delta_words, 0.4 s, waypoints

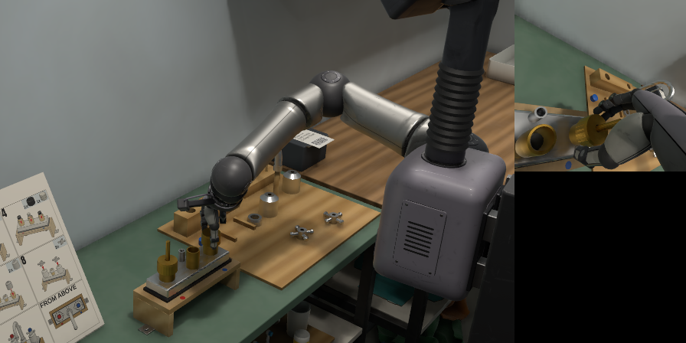R -33 802 1319, 0 100 0, -22 0 98, 47, tips 13 9 104, 20 69 106, 5 70 106, -8 34 53. Base. Camera 928, 3 45 89, 100 -7 0

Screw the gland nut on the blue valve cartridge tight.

R down 3 away 2 ccw 7 open 1t500499500i500500500m500500500r500500502 B500500500
